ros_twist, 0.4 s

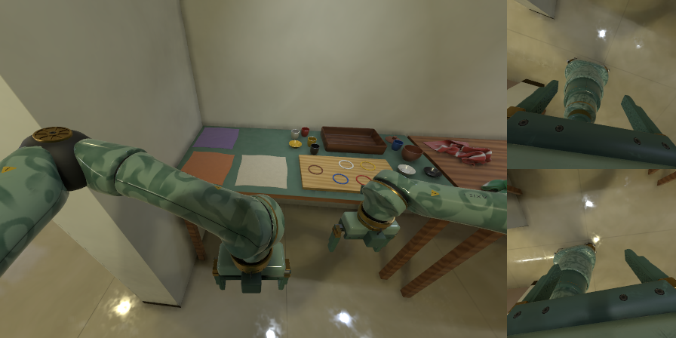R 393 -270 171, 0 0 -100, 0 -100 0, 110. L 286 2 222, 0 0 -100, 0 -100 0, 110. Base. Head 0 40. Camera 126 -2 663, 77 0 -64, 0 -100 0

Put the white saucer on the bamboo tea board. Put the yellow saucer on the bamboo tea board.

right_twist: {linear: {x: 0.000, y: 0.000, z: 0.000}, angular: {x: 0.00, y: 0.00, z: 0.00}}
right_gripper: {position: 0.110}
left_twist: {linear: {x: 0.000, y: 0.000, z: 0.000}, angular: {x: 0.00, y: 0.00, z: 0.00}}
left_gripper: {position: 0.110}
cmd_vel: {linear: {x: 0.000, y: -0.049}, angular: {z: 0.000}}
head: {pan: 0.00, tilt: 0.00}
